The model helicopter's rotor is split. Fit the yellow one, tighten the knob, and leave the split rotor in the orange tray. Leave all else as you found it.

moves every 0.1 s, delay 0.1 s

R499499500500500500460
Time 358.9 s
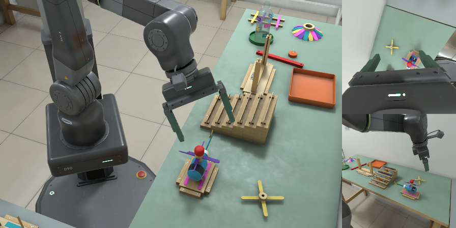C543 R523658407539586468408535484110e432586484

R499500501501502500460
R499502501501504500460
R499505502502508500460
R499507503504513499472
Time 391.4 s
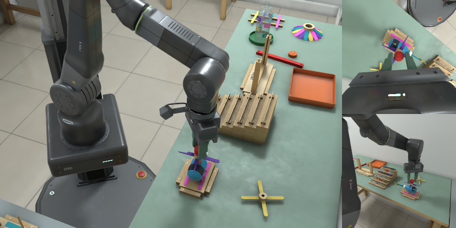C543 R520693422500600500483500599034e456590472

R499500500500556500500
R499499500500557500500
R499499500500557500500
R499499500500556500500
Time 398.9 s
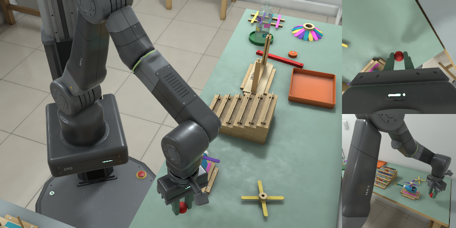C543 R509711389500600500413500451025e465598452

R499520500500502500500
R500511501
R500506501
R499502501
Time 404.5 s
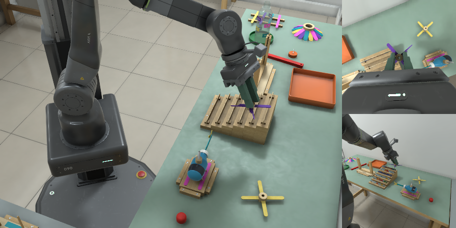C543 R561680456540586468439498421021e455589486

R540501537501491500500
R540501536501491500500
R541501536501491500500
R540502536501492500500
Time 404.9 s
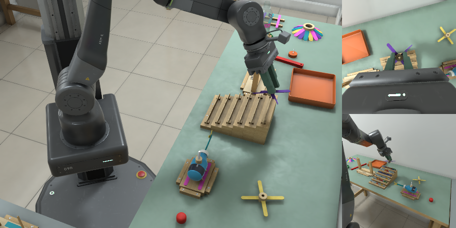C543 R576681471542587473449499414021e467593491

R540501536500492500500
R540501536500491500500
R540501536501491500500
R540501536501491500500
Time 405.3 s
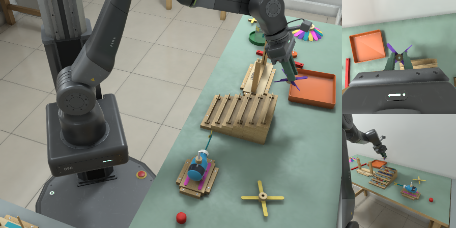C543 R596682489545587480461499408021e481600497

R540503536501491500500
R540506536501491500500
R539511535500490500500
R536518533500489500500
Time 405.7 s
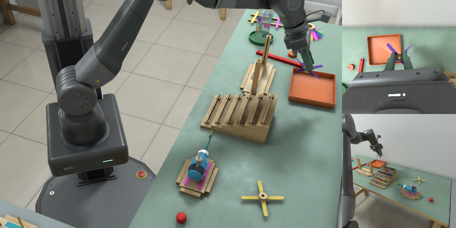C543 R614684505546588487474499404021e495611503

R531526529501489500500
R524533522501489500500
R515534514501491500500
R506529507501494500500
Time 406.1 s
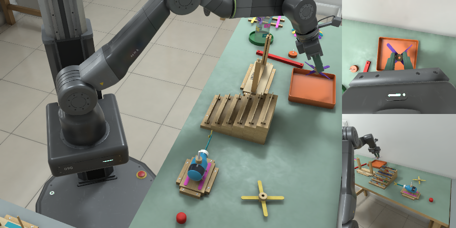C543 R625694516547588494488499401021e507624509

R501519502501496500500
R500511500
R499505499500499500500
hold
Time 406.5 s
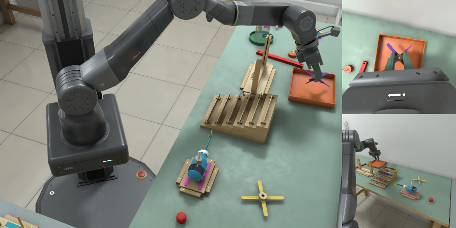C543 R627704518547588498495500400021e511628510

R499499499
hold
hold
R499508500
R499516500
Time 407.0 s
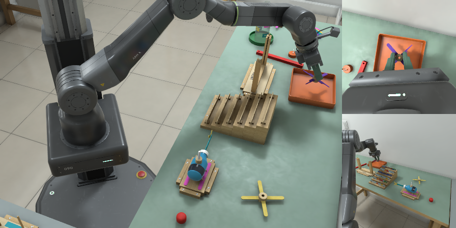C543 R627704518547588498495500400021e511628510

R499521501
R499520501
R499515500
R499508500
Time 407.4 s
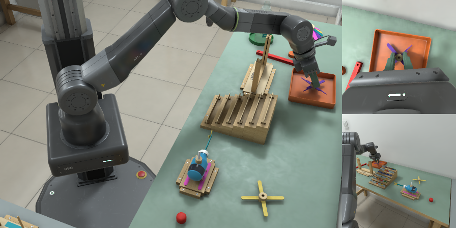C543 R627713518547588498495500400021e512631510

hold
hold
hold
R499500499500500500520
hold
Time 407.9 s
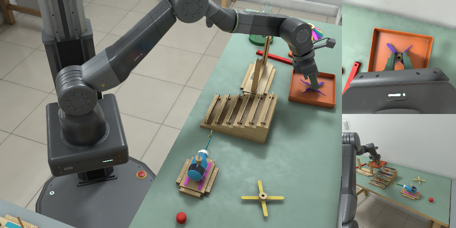C543 R627715518547588498495500400021e513631511

hold
hold
hold
hold
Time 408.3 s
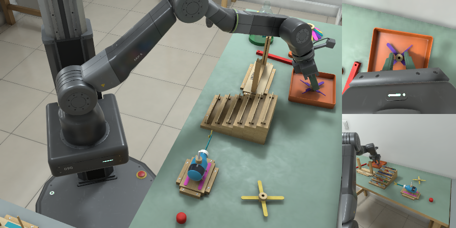C543 R627715518547588498495500400040e513631511

R500494499
R500486499500501500500
R495478492500503499500
R487474479499507498500
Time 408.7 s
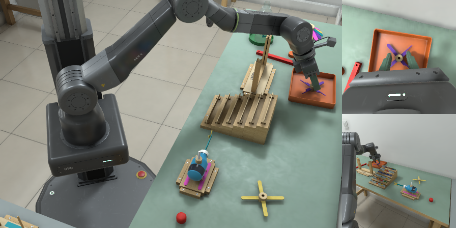C543 R627713518547588497494500400041e512631510

R480477465499510498500
R476484456499511498500
R473490451499511498500
R472494450499510498500
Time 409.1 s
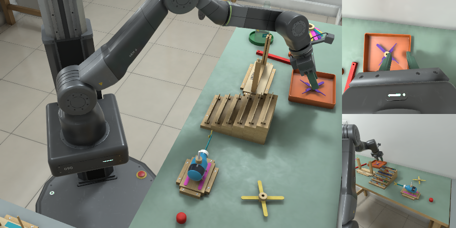C543 R620704505549587490482499402041e505620505

R472496450499510498500
R472497450499510499500
R471497451498510499500
R471497451498510498500
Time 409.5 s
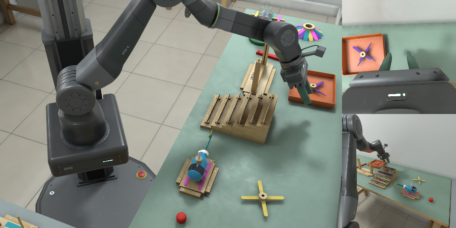C543 R609702483549585482467499406041e497611496

R471497451499510498500
R471497450499509498500
R472498450499509498500
R472498451499510499500
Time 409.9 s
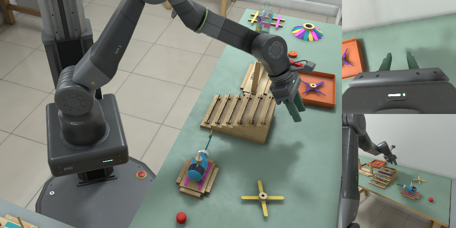C543 R598701465548584474455498410041e490605488

R471497451498510499500
R471497451498510498500
R471497451499510498500
R471498451499510498500
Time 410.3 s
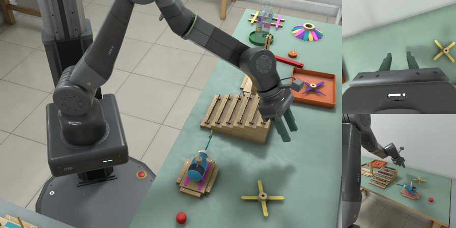C543 R585700441546582465442498419041e484601481

R471498451499510498500
R471500451498510498500
R472503452498510498500
R473507455499510498500
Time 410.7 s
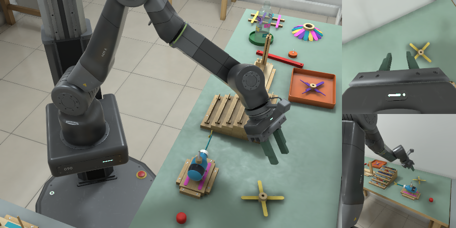C543 R573700419543580458430499428041e480600473

R478510464499510498500
R485514476499508499500
R492513487499505499500
R495509494499503500500
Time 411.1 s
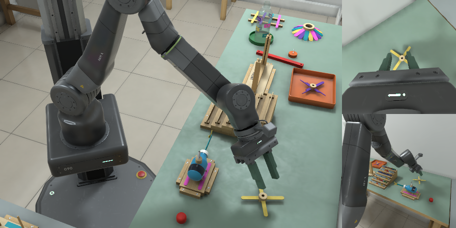C543 R564704404538578451421500438041e480601467

R498504498
hold
R499500501
R499499501
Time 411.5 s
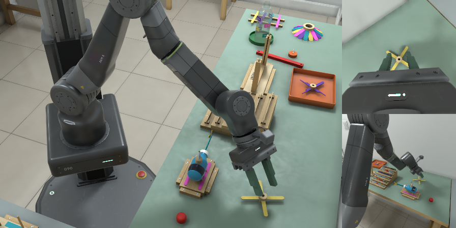C543 R564707402537578450420500440041e481602465

hold
hold
R500506501
R500514501
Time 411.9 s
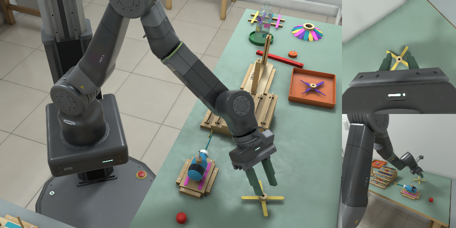C543 R563707402537578450420500440041e481602465

R500518501
R499516501
R499511501
R499506500
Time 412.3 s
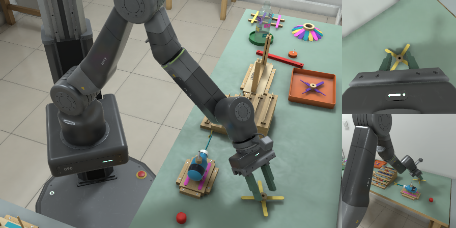C543 R564713402537578450420500440041e485605463

hold
hold
hold
R499499500500500499476
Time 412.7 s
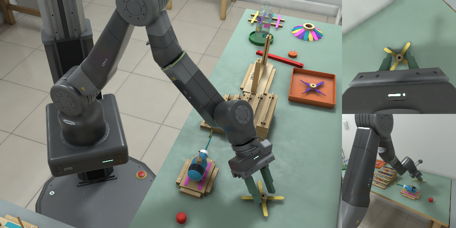C543 R564716402537578450420500440041e486605462

hold
hold
hold
hold
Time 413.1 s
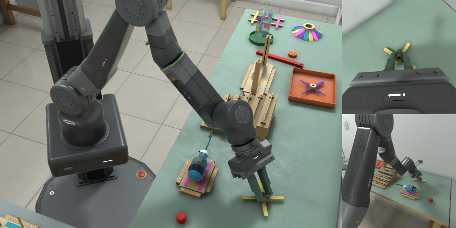C543 R564715402538578450420500440021e486605462

hold
R499495501500500500495
R498487501
R495475502500501500500
R490464503
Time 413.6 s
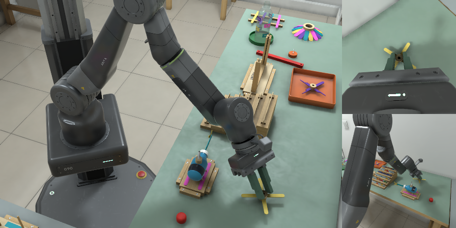C543 R564712403538578450420500440021e484604463

R483459507500501500500
R474458510
R466460513500502500500
R461463514
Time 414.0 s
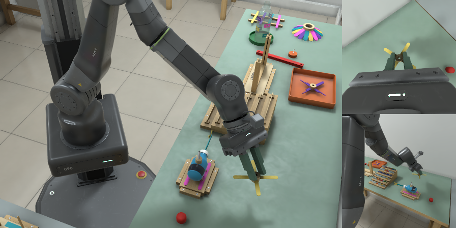C543 R557697405537578449419501441021e472596470

R459467515
R457471516500501501500
R457475517500502501500
R457480517
